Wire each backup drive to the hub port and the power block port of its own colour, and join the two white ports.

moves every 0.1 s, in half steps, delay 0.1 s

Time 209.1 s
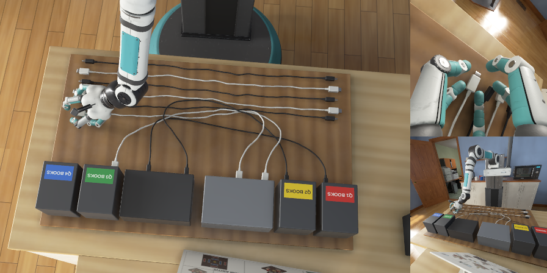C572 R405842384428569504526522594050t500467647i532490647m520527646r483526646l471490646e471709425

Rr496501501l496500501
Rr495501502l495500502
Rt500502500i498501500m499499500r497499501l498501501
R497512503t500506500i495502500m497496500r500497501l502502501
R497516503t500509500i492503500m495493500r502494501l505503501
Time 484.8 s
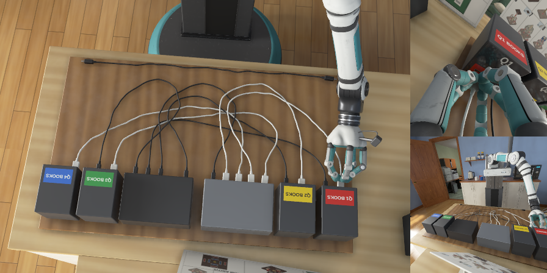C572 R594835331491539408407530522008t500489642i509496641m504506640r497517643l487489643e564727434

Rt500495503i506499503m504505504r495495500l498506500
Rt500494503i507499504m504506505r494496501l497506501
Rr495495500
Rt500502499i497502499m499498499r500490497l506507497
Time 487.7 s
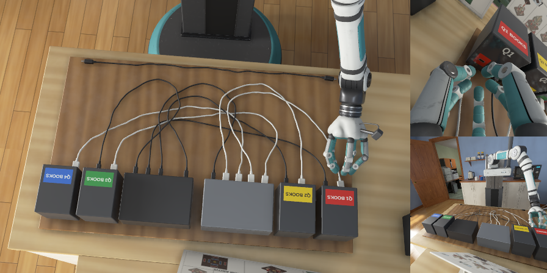C572 R595834339493552415407528525028t500477647i521493646m512518647r487518647l480493647e565716435

R508500545526498498500
R506500536520498498500
R503500522512498499500
hold
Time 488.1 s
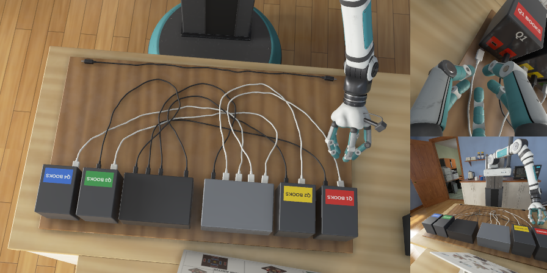C572 R597834349495568426407523528031t500476647i523493647m514520647r486519647l478493647e565706437

R500502502
hold
hold
R494502491500496500500
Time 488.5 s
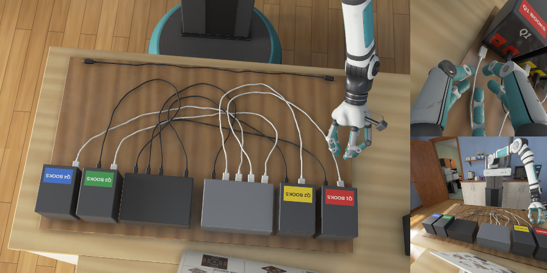C572 R598834350495569428407522528032t500476647i523493647m514520647r486519647l478492647e565705438

R490506473500488500500
R489512459500482500500
R490518455500480500500
R492526463500484498500
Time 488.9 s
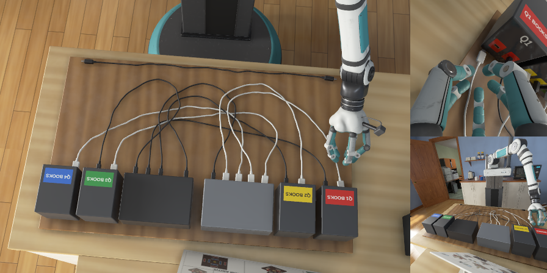C572 R597835345500569428405522521032t500476647i523493647m514520647r486519647l478492647e562707435

R495532477500490498500
R497532486
R499526494500500500500
R500516498
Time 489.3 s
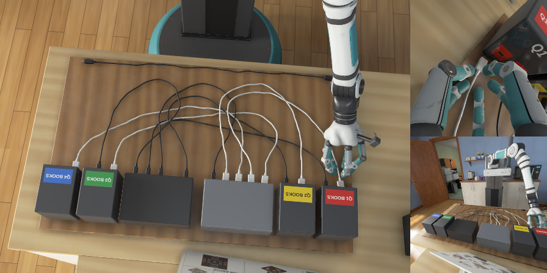C572 R596841339506569428403522513032t500476647i523493647m514520647r486519647l478492647e559714431

hold
Rr498501500
Rl498500501
Rl497500501
Rt500501500i499500500m500499500r498500501l498500501
R497504503t500504500i495501500m498496500r501497501l502501501
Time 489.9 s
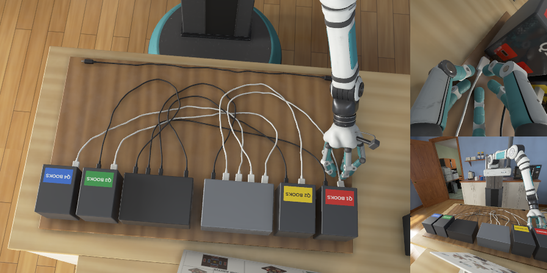C572 R596843339506569428404522514031t500476647i523493647m514520647r488519646l479493646e559716431

Rt500505500m497496500l503502501
R497506505t500505500i495502500m497496500r501496501l504502501
R497506507t500505500i494502500m497495500r502496500l504502500
R498508509t500505500i494502500m497495500r502496500l505502500
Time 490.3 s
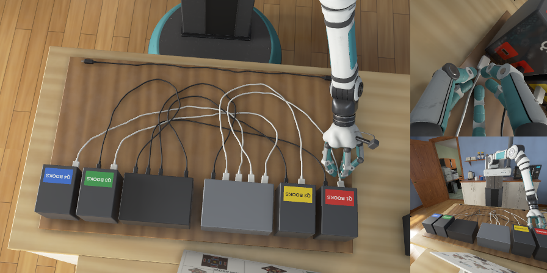C572 R596844339506569428404522514021t500482647i518494647m511516647r490515646l483494647e559716431

R500508508t500505500i494502500m497495500r502496500l504502500
R500508508t500505499i494502499m496495499r501496500l504503500
R497508507t500505500i494502500m496495500r501496501l504503501
Rt500505500i494502500m496495500r501496501l503502501
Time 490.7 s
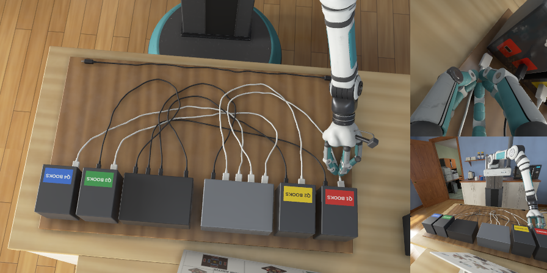C572 R596845340506569428404522514009t500487647i512496647m508510647r494510646l490495646e560717431

Rt500506499i493502501m496495499r501496500l504503500
Rt500507499i491503500m494492501r503494502l507503502
Rt500508498i490503498m493492499r503493501
Rt500510498m492491497r504492500l508504499
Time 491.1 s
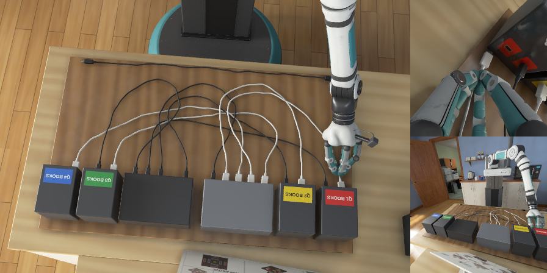C572 R596844341506569428404523514007t500488649i510497651m508509652r496509650l493497650e560717431

R498508502t500512498i491503496m492490495r504492497l507503497
Rt500512496i491504496m492491495
Rt500515491i483507491m487485491r508486492l515506492
Rt500520487i475509486m482478485r513480487l522508487
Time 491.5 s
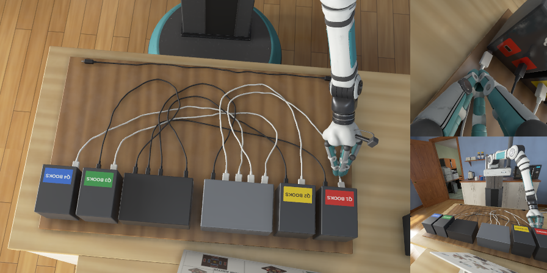C572 R596844340506569428404522514004t500489652i509496652m508508652r497507651l493497651e560717431

Rt500522486i472510483m480475482r515476484l526509484
hold
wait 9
R497510503
R497512505
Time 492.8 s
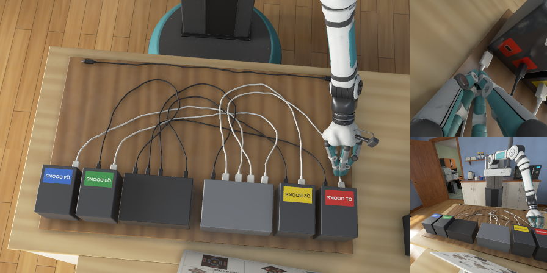C572 R596845340506569428404522514002t500489650i507496651m508506651r498506650l495497650e560717431

R497514507
R496514511
R496514519
R494514528
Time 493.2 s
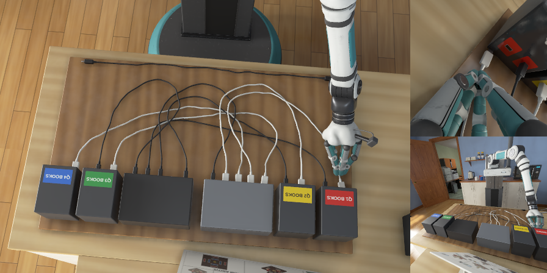C572 R596845341506568427404523514003t500488651i507496651m508506651r499506650l495497650e560717432

R493514534r513478485
R492514539
R492512539
R491512537
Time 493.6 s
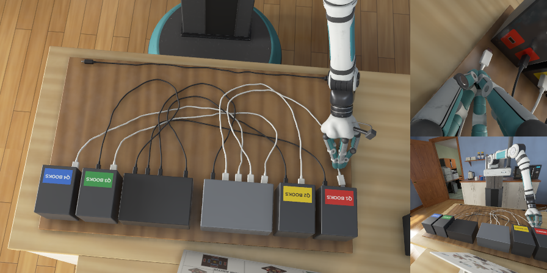C572 R595845347506568427404523514003t500488651i507496651m509506651r499506650l496496650e561715433

R492512530
R493512524
R495504515
R494496511
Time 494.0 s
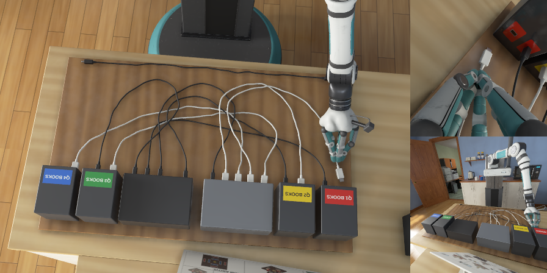C572 R595845351506568427404523514003t500488651i507495651m509506651r499506650l496496650e562712434

R496484509
R497474507
R499478504
hold
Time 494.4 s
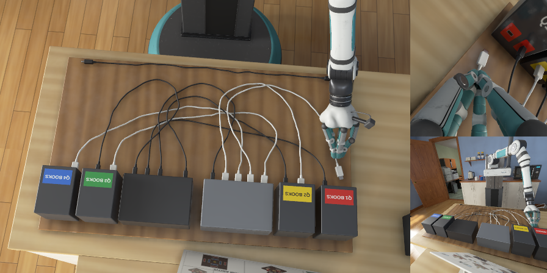C572 R594841353506569428404522514002t500488651i507496651m508506651r498505650l495497650e562708434

R498500500
Rt500510494i491505495m491493495r504493496l506504496
Rt500508495i495504497m494495497r502496498l503503498
Rr503495497l503503498
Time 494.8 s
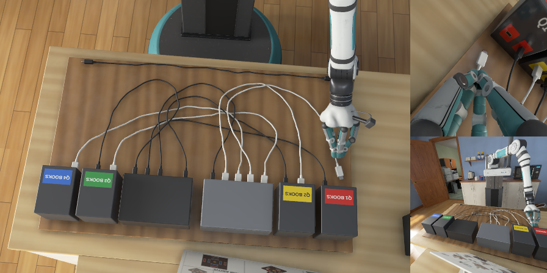C572 R594841353506569428404522514004t500487651i508495651m508506651r498506650l494496650e562707435

Rt500510495i492505496m493493496r505493496l505504498
R498494509t500507496i495504497m494495497r504495498l501503498
R496484519t500495497i507501499m502504499r497505500l490499500
R495474526t500482498i524495500m512518499r488518501l474494500
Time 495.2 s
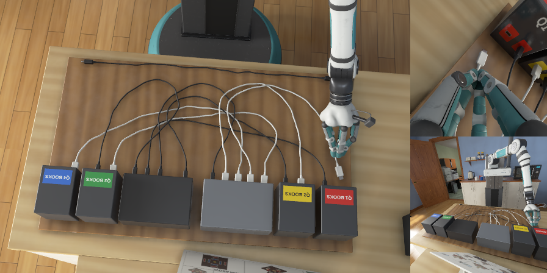C572 R594840354506569428404522514006t500487650i509495651m509507652r497507651l492496651e562707435

R496470521t500480497i526494496m513519495r487519496l473493497
R498468511t500484498i520495496m511516495l480495496
R498472502t500493499i509497497r493509497
R498482500i503499499m502504499r495505499l497499499
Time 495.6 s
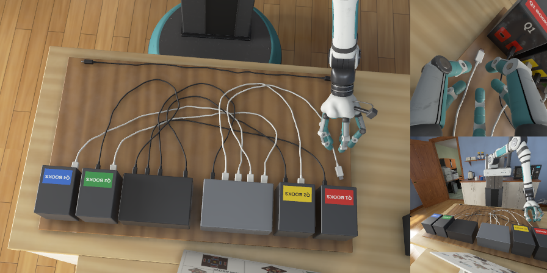C572 R594833357506569428404522514045t500467647i531491647m520524647r486524647l468491647e562700437

R498492500m500502500r497502500
Rt500501500m499501500l501499500
Ri499500500r499500500l501500500
Rr499500500
R501502494500498500500m499500500l501500500
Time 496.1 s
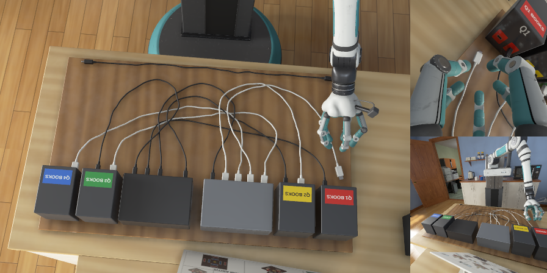C572 R594832357506569428404522514050t500466647i533490647m521526647r482526647l467490647e562697437

R501506477500496500500r499500500l501500500
R504510460500492500500
R505514448500490500500
R507518445500490500500
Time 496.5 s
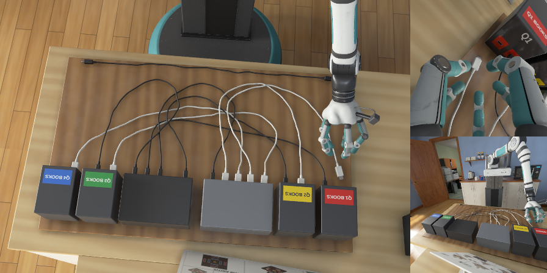C572 R595833351508569429403522510050t500466647i532490647m520526647r481526647l468490647e560700435

R506524450500492500500
R504528460500494498500
R501532475
R499530488
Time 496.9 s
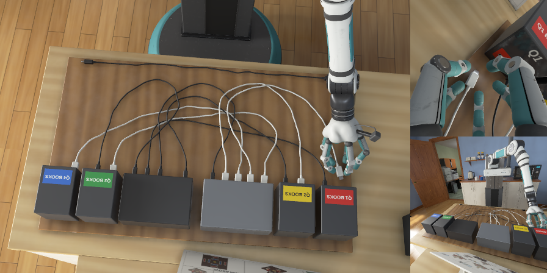C572 R596838341512570429403522505050t500466647i532490647m520526647r481526647l468490647e558709431

R501524496
R500514498
hold
R498508500r497501501
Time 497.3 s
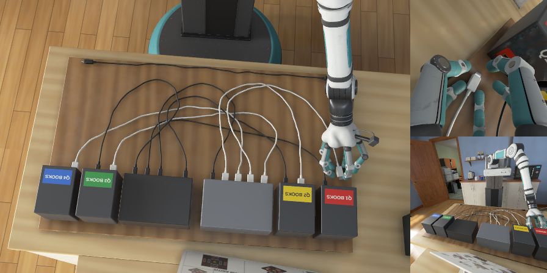C572 R596842339513569429403523505049t500466647i532490647m520526647r483525646l471490646e558714430

Rr496502501l496500502
Rr495502502l495500502
Rr494503502l494500502
hold
Rr493503502l493500502
Rl492500502
Rr492504502
Rr492504502l491500503
Rr491504502
hold
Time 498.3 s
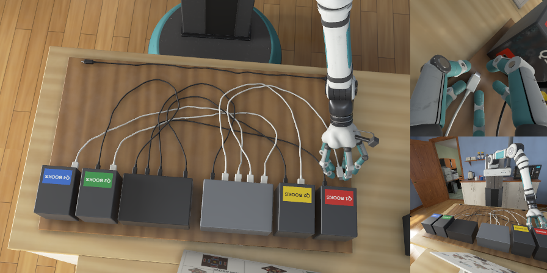C572 R596842339513569429403523505049t500466647i532490647m520526647r483526646l471490646e557714430

Rr491504502l491500502
R497508505
R499506504r491504502l490499502
R499504504
R501506504
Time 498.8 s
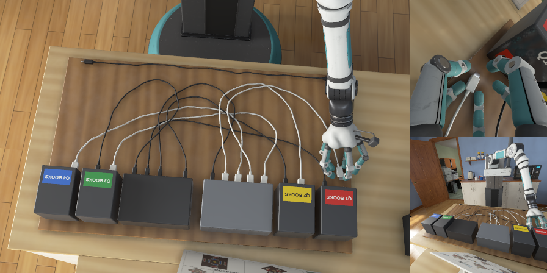C572 R596841338513569429403523505050t500466647i532490647m520526647r481527646l469491646e557714430

R499510504
R499512506r493503502
R499514504l493498503
hold
Rl492497503
R499512504
hold
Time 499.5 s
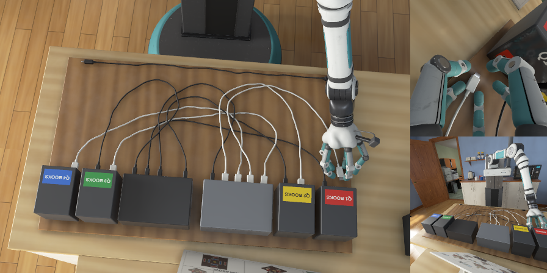C572 R596841338513569429403522505050t500466647i532490647m520526647r481527646l469490647e557714430

hold
R499514504t500504500i496501500m498497500r499499501l500500501
R499516504t500507500i493502500m495495500r503495501l505502501
R499518504t500510500i490503500m494492500r504493501l508503501
Rt500506500i494502500m496496500r504492501l503503501
R498510502t500506500i494502500m497495500r500496501l503503501
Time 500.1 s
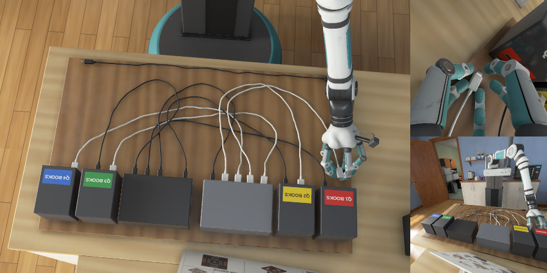C572 R597843339513570429403522505034t500475647i525492647m515521647r488521646l478491646e558715430

R500508500498500500500t500502499i497501498m498497498r498498499l501503499
Rt500504497i493502496m496494496r500495497l504505497
Rt500506496i490503494m494491494r502491495l508506495
Rt500507497i490503495m494491495r503489495l509507495
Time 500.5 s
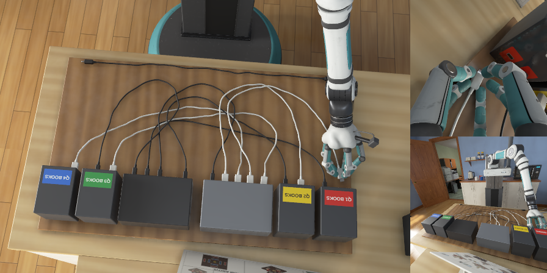C572 R597844339512569429403522505025t500479645i518494645m512516644r491519645l482491645e558716430

Rt500505498m496494497
R498502502t500502499l506507496
Rm499499499
R498498502500502500500r499491497
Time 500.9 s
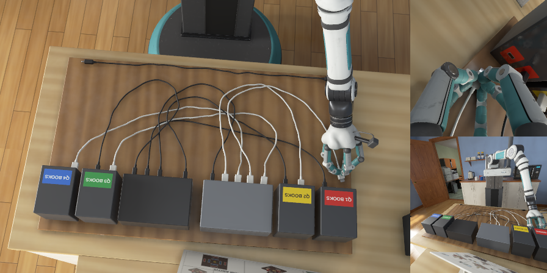C572 R597844339512569429403522505014t500485642i511496641m507509641r495518643l486490644e558716430

R498486502498508498500
R500472500496516499500
R500464498492526500500
R495462497492530500500
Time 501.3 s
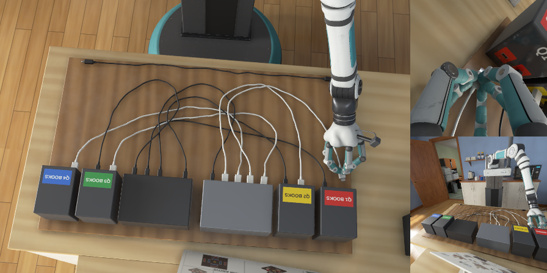C572 R597840339507568427403523512014t500485642i511496641m507509641r495518643l486490643e559714431

R492472491494524501500
R488484480496512501500
R491500475498504500500
R493504477
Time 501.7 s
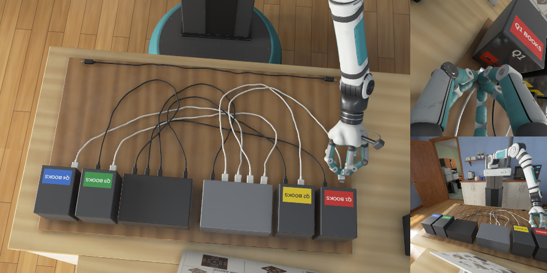C572 R595835335496565424406523525014t500485642i511496641m507509641r495518643l486490643e561713433

R497506488
R497502497
hold
hold
hold
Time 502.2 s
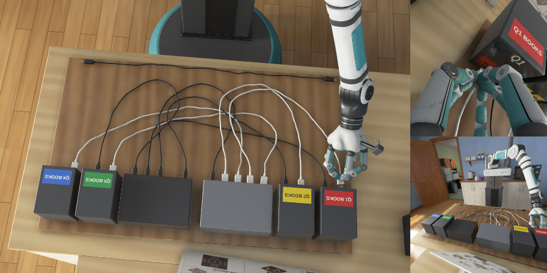C572 R594836333496565424406523525014t500485642i511496641m507509641r494518643l486490643e560716432

R498500498504500499500
R499500494508500500500
R498498490510500500500
R496498493510500500500
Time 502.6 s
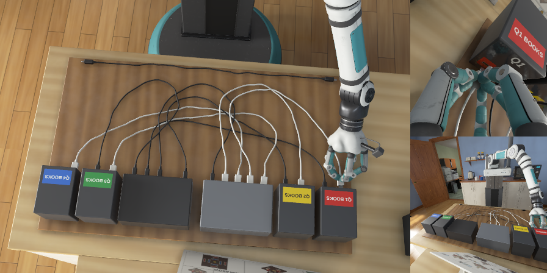C572 R594836332496568426406522526014t500485642i511496641m507509641r494518643l486490643e560716431

R496498491
R498500490502500500500
R498502490
R498500492
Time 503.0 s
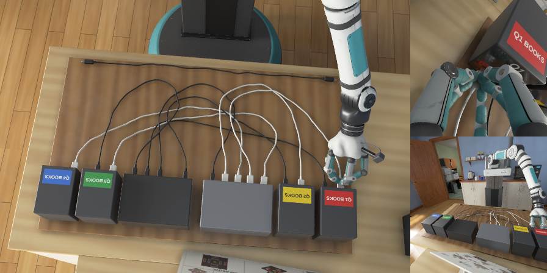C572 R594836330496570429406521527014t500485642i511496641m507509641r494518643l486490643e559716431

R497500497494500501500
R496500499488500501500
R498500500486500501500
R498498500484500501500
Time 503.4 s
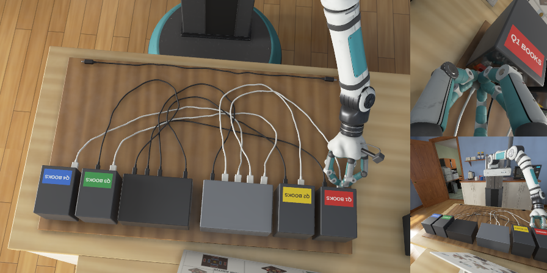C572 R594836328495567426406522526014t500485642i511496641m507509641r494518643l486490643e559718431

R498498498482500502500
R500498498484500499500
R500500498490500500500
hold
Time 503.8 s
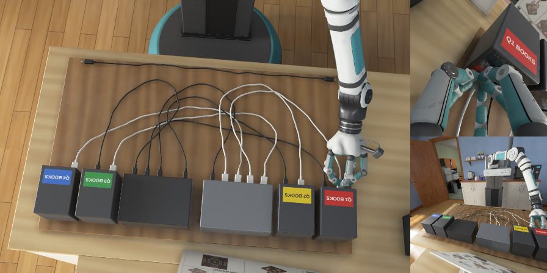C572 R594835328495558419406524523014t500485642i511496641m507509641r494518643l486490643e560720431

R498500500
hold
hold
hold
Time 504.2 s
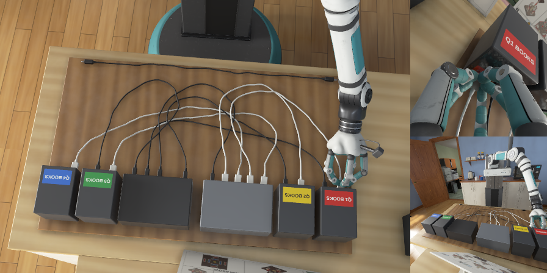C572 R594835328495557418406524523014t500485642i511496641m507509641r494518643l486490643e560720431

hold
hold
hold
hold
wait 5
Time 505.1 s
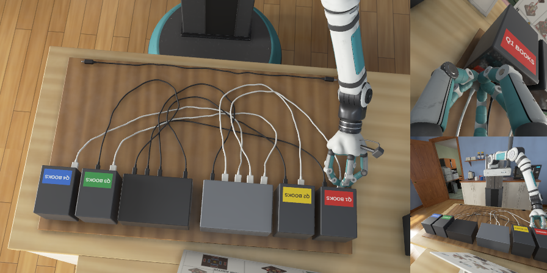C572 R594835328495557418406524523014t500485642i511496641m507509641r494518643l486490643e560720431

hold
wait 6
R500498500496500499500i500501500r501493497l505505497
R500494498492500500500t500496501i504499501m503503502r498497498l501504499
R498494498490500500500t500488503i513496504m508511505r491503502l491500502
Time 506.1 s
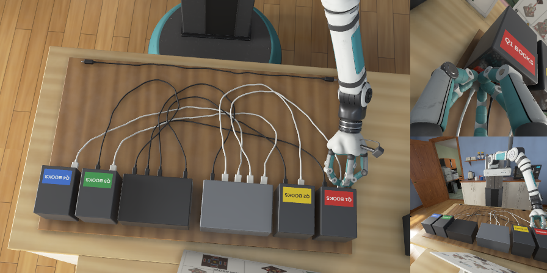C572 R594835328495556418406524523014t500485642i511496641m507509641r495518643l486490643e560720431

R498494498490500500500t500483504i520494505m512517506r486509503l484498503
R498496500490500500500t500486503i518495504m511515504r489510503l483498503
R498496500490500500500r491508502l487500502
R498494502490500502500i507498502r496503501l494501501
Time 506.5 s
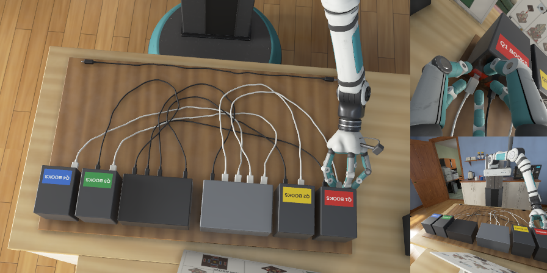C572 R594833327495550413406526521047t500468646i527491645m518525646r482526646l471488646e561721432

R498492500492500502500i506498502r498500500
R498494500492500500500i506498502l500501500
R498496500492500500500i506498502
R498494502494500501500i506498502l501500500
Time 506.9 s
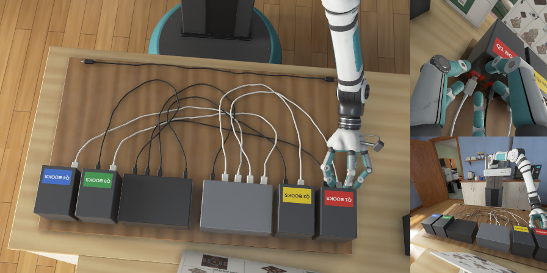C572 R594832327494544410405527519052t500466647i530490646m520528646r480528647l467489647e561722432

R497494505496500501500i506498502
R499496513
R500502520
R502510526504502499500i499500500
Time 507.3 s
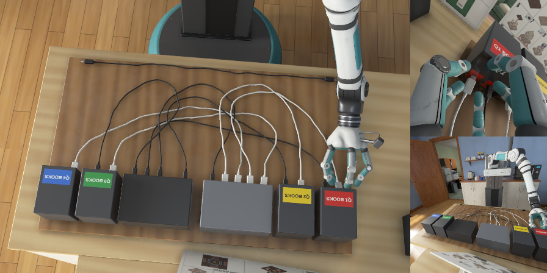C572 R594831329494542409405526518052t500466647i536488648m520528646r480527646l468489647e562722433

R502518528505502497500i497501499
R500522520507502496500
R497526513510502498500
R497522505510502498500
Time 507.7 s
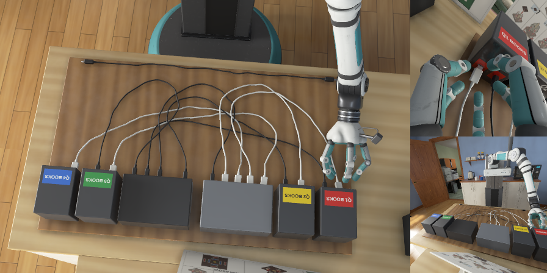C572 R594835334494546412406527521052t500466647i534489647m520528646r480527646l468489647e563721434

R498516502
R498508500i499500500
hold
hold
